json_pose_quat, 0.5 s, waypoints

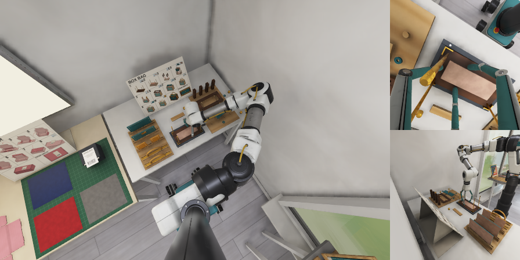R 423 -244 20, 0 1 -100, 1 100 0, 72, tips 0 -41 199, 37 22 200, -37 22 199. Base. Camera 26 -37 1156, 31 -18 -93, -50 -87 0
{"arm": {"position": [0.423, -0.244, 0.020], "rotation": [0.002, -0.004, -1.000, -0.002], "gripper": 0.072, "thumb": [0.000, -0.041, 0.199], "index": [0.037, 0.022, 0.200], "middle": [-0.037, 0.022, 0.199]}, "base": [0.000, 0.000, 0.000]}

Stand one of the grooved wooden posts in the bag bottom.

{"arm": {"position": [0.426, -0.247, 0.074], "rotation": [0.000, -0.082, -0.997, -0.002], "gripper": 0.049, "thumb": [0.000, -0.032, 0.199], "index": [0.028, 0.016, 0.200], "middle": [-0.028, 0.016, 0.199]}}
